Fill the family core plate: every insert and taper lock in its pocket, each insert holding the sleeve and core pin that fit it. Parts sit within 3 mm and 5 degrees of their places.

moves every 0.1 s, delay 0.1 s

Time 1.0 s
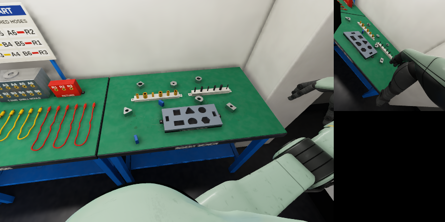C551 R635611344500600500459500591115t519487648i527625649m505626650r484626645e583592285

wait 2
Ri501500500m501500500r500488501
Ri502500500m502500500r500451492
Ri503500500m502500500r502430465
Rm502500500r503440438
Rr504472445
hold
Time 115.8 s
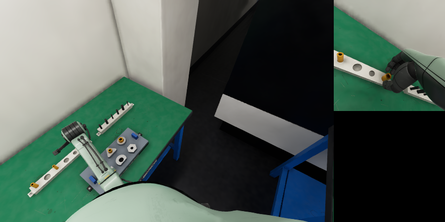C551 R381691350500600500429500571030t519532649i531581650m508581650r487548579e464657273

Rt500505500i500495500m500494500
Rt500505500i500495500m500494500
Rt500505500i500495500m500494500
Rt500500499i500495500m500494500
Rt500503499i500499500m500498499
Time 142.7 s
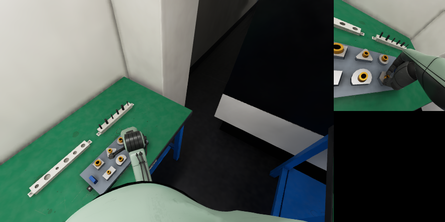C551 R452688344501600497458503591004t520538649i522571651m508553579r487550570e493666246

R498483509t499499500i499504500m500501505r500499506
R496486519500501500500i500499500m500501504r500499505
R494490532500502500500r500500504
R492492543500503500500i500498500m499500503
R490494548500503500500
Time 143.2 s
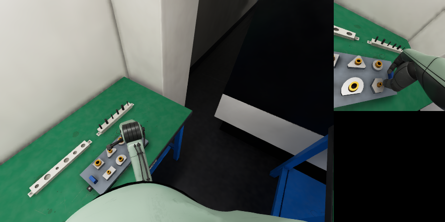C551 R451680352501600497459503591011t519535649i521577650m508554585r487548578e490665257

R490496549501503500500m500500502
R491497549502503500500m500500502
R491497550502504500500
R490497550501504501500m500499501
R490497550502503501500m500499501
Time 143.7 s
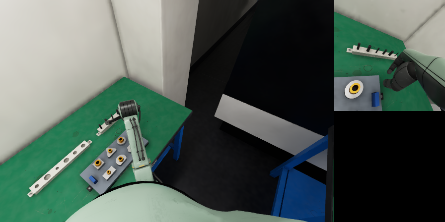C551 R445678379502600497465503594011t519535649i521577650m508553588r487549579e483658281

R491497549502503500500
R490497549502503500500
R490497549502503501500
R491498549502503501500
R491501545502503500500
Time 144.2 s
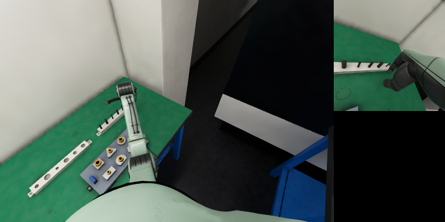C551 R440677407501600497470503595010t519535649i521577650m508552589r487549579e477645302

R492503539502503500500
R494506528
R497507517503501501500
R499505507
hold
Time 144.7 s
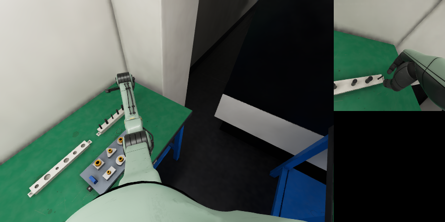C551 R436679425500600499474501596010t519535649i521577650m508552589r487549579e473631316

hold
hold
hold
R497505499t500505499i500496500
R494509499t500504499i500498500
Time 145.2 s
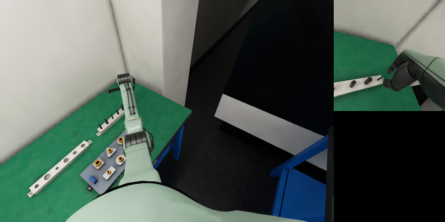C551 R436679426500600500474500597010t519535649i521577650m508552589r487549579e473631316

R494512499t501507498i501495498m500500497r500500497
R496514499t500502500i500498500m500500501r500500501
R498514499t500501500i500497500m499500500r500499500
R500511499t500502500i500497500m500500497r500500498
R500506500500501500500t500499500i500500501m500500501r500500501
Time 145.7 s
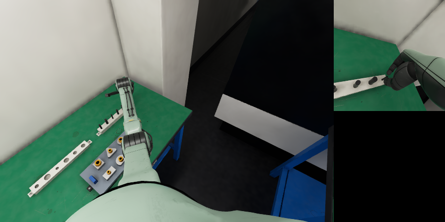C551 R434686425500600500474500597002t520541648i521572650m508552589r487548579e472632315

Ri500501500r500500501
R500500500500500500500m500500502
Ri500501500
Ri500499500
R500499500t500504500i500496500
hold
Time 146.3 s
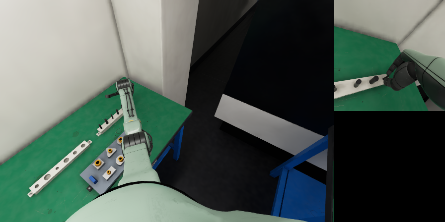C551 R434688425500600500474500597003t520540648i521572650m508553589r487548579e472632315

Ri501496500
Rt500503500i501496500
Rt500503500i501496500
Rt500499500i500499500
Rt500503499i500497499m500500499r500500499
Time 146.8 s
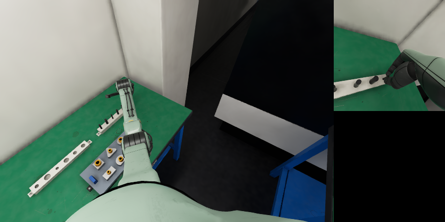C551 R434687425500600500474500597000t520544649i522567650m508552589r487548579e472632315

R500499500m500500496r500500497
R500492500t500505499i500496499r500500496
R500484499m500500496
R501478496m500500497r500501497
R502475492m500500497
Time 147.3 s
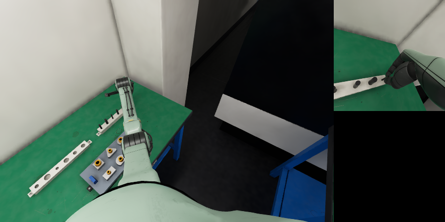C551 R434684425500600500474500597000t519545648i522566650m508553585r487548576e472632315

R504477482500499500500t501503499r500501498
R506481472500498500500
R508486465499497500500
R510490459499497499500
R511495455499497499500
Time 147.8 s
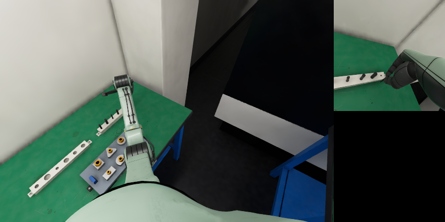C551 R436672413500600501472499596000t520545648i522566650m508553582r487549573e474641307

R511497451498497500500
R512497449498497500500
R512497448499496500500
R512498448498496499500
R512498448498497499500
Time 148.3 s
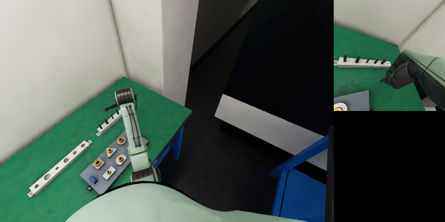C551 R443670387499600502466498594000t520544648i522566650m508553582r487549573e480655287

R512497449498497500500
R512498448498496500500
R512498449499496500500
R511500452499497499500
R510502458498498499500
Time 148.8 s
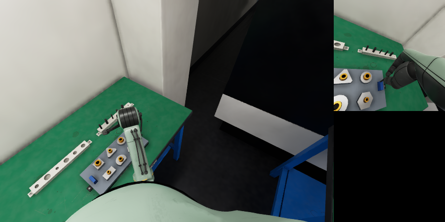C551 R449668358499600501461499592000t520544648i522566650m508553582r487549573e487663266

R507504470498498500500
R504505482
R502504492
hold
hold
